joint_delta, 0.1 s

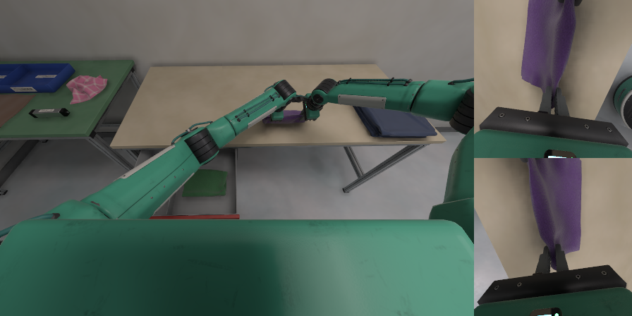R joints 94 44 -119 83 80 -48 -45, 729 -328 867, 36 1 -93, 93 3 36, 11. L joints 62 -17 -60 46 27 -82 -35, 721 -174 868, 36 0 -93, -93 -2 -36, 7. Torso joints 653. Base. Head 0 57. Camera 126 -3 1429, 54 0 -84, 0 -100 0

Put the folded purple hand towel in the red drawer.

R530503491515514488501495 L512508507528506471502497 T497 E500500
